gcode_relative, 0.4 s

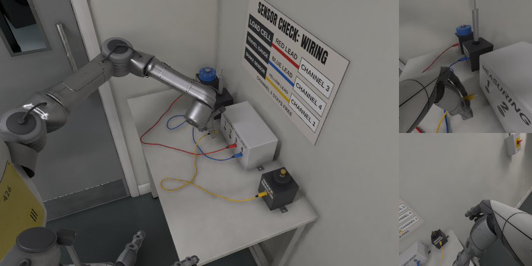R 470 -79 328, 45 74 -50, 84 -55 -5, 104, tips 9 -10 133, 25 112 135, 7 113 135, -11 113 131. L 621 512 43, 40 -2 -92, 29 -94 15, 0, tips 18 -39 122, 19 -63 123, 7 -49 68, -11 -47 61. Camera 525 -321 894, 4 70 -71, 100 -6 0

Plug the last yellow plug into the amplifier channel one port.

T1 G91 G1 X0.0 Y0.1 Z0.0
T2 G91 G1 X1.1 Y-0.8 Z0.3 A0.0 B0.0 C0.0 S0.0
